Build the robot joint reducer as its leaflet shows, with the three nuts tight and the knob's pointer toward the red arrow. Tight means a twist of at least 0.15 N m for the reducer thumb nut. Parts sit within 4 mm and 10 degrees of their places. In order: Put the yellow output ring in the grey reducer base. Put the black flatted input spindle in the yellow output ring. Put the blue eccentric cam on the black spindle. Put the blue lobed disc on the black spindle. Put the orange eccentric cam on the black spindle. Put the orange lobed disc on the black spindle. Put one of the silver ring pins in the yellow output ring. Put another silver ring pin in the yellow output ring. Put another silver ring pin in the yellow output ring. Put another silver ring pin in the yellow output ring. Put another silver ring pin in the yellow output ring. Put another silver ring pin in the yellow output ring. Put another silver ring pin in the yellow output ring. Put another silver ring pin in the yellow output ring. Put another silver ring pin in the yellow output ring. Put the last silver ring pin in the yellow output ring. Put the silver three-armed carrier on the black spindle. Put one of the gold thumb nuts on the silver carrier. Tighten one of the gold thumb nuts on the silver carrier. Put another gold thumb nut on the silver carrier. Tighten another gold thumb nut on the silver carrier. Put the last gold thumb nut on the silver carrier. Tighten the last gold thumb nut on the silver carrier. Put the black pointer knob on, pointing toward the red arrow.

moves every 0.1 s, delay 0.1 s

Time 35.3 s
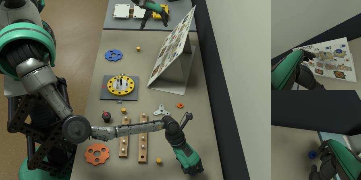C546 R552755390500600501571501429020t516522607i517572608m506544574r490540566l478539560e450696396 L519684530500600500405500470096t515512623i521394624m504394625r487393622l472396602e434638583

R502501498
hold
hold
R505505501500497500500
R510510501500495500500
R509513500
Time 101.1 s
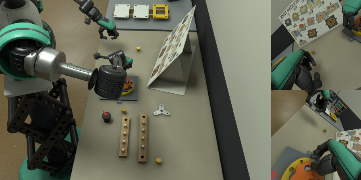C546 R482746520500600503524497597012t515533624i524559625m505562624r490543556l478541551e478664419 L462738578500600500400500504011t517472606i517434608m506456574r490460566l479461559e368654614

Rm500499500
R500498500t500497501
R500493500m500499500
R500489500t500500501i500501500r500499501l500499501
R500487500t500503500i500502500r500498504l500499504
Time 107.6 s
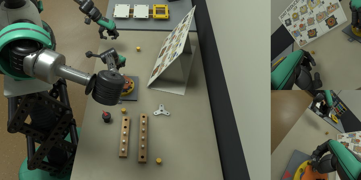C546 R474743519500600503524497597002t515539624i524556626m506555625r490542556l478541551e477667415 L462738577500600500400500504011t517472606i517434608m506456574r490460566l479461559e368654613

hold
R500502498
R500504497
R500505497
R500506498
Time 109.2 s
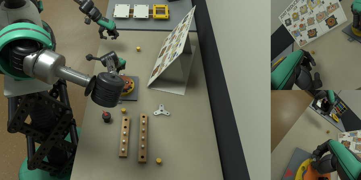C546 R474747518500600503524497597004t514537624i524557625m506556625r490543556l478541551e476669414 L462738578500600500400500504011t517472606i517434608m506456574r490460566l479461559e368654614

Rt500497500i500502500m500503500
Rt500496500i500503500m500504500
Rt500496500
Rm500501500
hold
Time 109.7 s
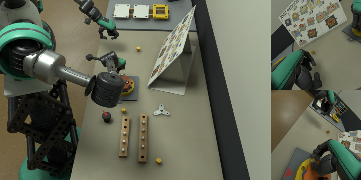C546 R474747518500600503524497597012t514533624i524561626m506560625r490543556l478541551e476669414 L462738578500600500400500504011t517472606i517434608m506456574r490460566l479461559e368654614

hold
R500495500t501499500
R500491500
R500488500r500499502l500499502
R501488499t500499501i500502500m500502501r500498506l500498505
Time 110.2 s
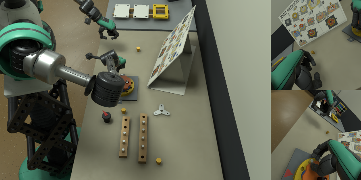C546 R474744518500600503524497597013t515532624i524561626m506560625r490543556l478541551e476668414 L462738578500600500400500504011t517472606i517434608m506456574r490460566l479461559e368654614

R503489493r500499504
R507491486r500497504
R513491474i499500500m501501500r500499505l501499503e494483477
R518492463
R521495457l501499502
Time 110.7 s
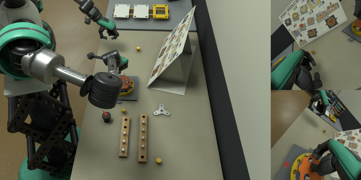C546 R479738507501600503524497597016t515531625i524563626m506562625r490540564l479539557e473660404 L462738578500600500400500504011t517472606i517434608m506456574r490460566l479461559e368654614

R521500455r500500502l500500502
R522503455499501500500r500500501
R523505455
R523505455
R523505455
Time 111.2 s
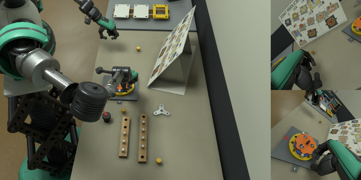C546 R490739485501600503525497597016t515531625i523563626m507562625r490540566l478538559e465656389 L462738578500600500400500504011t517472606i517434608m506456574r490460566l479461559e368654614

R522506454500501500500
R522506454
R522506454
R522505455
R521505457499500500500
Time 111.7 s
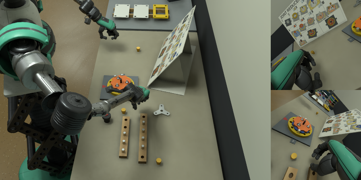C546 R503743458501600504526496597016t515531625i523563626m507562625r490540566l478539559e452656377 L462738578500600500400500504011t517472606i517434608m506456574r490460566l479461559e368654614

R520505460
R515506469
R510506480
R505504491
hold
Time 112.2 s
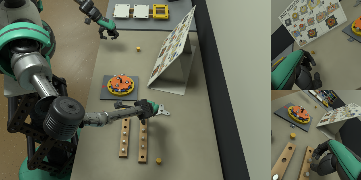C546 R510745444501600503526497597016t515531625i523563626m507562625r490540566l478539559e449657375 L462738577500600500400500504011t517472606i517434608m506456574r490460566l479461559e368654614

hold
hold
hold
R498504502e502498501
R496509504t500504500i500497500m500497500e505498503
R497512504t500507500i500495500m500495500
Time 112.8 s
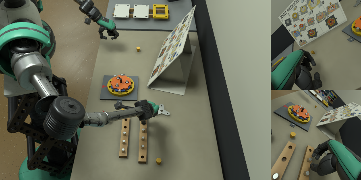C546 R509747444501600503526497597016t515531625i523562626m507562625r490540566l478539559e450656375 L462738577500600500400500504011t517472606i517434608m506456574r490460566l479461559e368654614

R498511502i500494500m500495500
R499507500t500506500i500494500m500494500
Rt500503500i500498500m500497500
Rt501506498i500498499m500498499
Rt501511496i499496498m499497498r500501498l501501498
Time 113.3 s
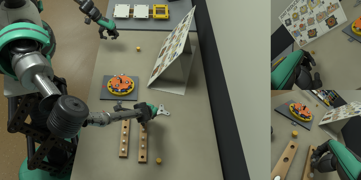C546 R509750445501600503526497597005t514537626i524557626m507557626r490540566l478539559e451657376 L462738578500600500400500504011t517472606i517434608m506456574r490460566l479461559e368654614

Rt502513495i499494498m499495497r500500497
Ri499494498r500500497l501501497
R500499500i498492497m500494497r500500497
R500495500t501510497m500495498r500500497l500500498
R500491500r500500497l500500498
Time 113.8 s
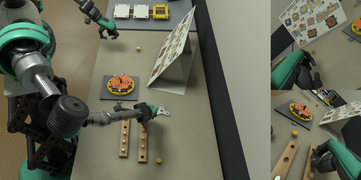C546 R509751445501600503526497597002t515540624i524558626m506556625r490540563l479540556e451657376 L462738578500600500400500504011t517472606i517434608m506456574r490460566l479461559e368654614

R500487500
R500485501t501511496r500500497l500501498
R496488507
R491492515r500501497l500501498
R484492525
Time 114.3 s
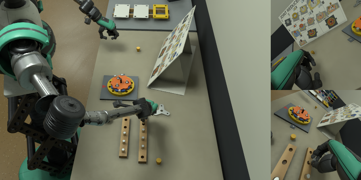C546 R507744447501600503526497597002t514539624i524557626m506555625r490540558l479541553e449655375 L462738577500600500400500504011t517472606i517434608m506456574r490460566l479461559e368654614

R479491534
R476490540r499501499l500501499
R474491542
R473490542501499500500e516495513
R474490543r500502499e518496515
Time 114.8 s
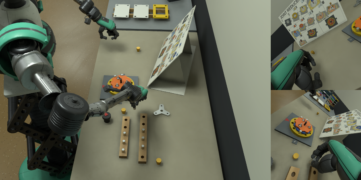C546 R495740467501600503526497597002t514539624i524557626m506555625r490542556l478542551e455654379 L462738578500600500400500504011t517472606i517434608m506456574r490460566l479461559e368654614

R474490542e519498517
R473491542500500501500
R474489542
R474491542
R474495542501499500500
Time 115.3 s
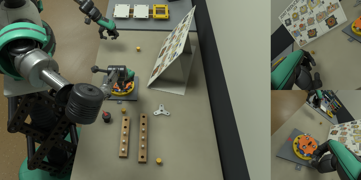C546 R482735490501600503524497597002t514539624i524557626m506555625r490543556l478542551e466655390 L462738578500600500400500504011t517472606i517434608m506456574r490460566l479461559e368654614

R474501541
R476510539e519517536
R479516534e515519534
R485518523e508519525
R493517511e503514513
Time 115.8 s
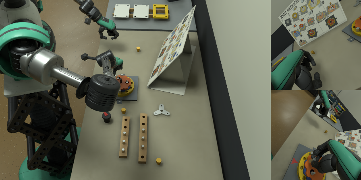C546 R469739510500600503524497597002t514539624i524557626m506555625r490543556l478542551e474664407 L462738578500600500400500504011t517472606i517434608m506456574r490460566l479461559e368654614

R497510503e500508504
hold
hold
hold
R501502500
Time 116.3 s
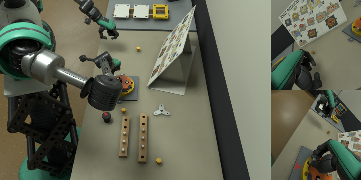C546 R468743512500600503524497597002t514539624i524557626m506555625r490543556l478542551e474666408 L462738577500600500400500504011t517472606i517434608m506456574r490460566l479461559e368654614

R501505499
R501507499i498491497m500497499
R501507499
R500506499
R500505500
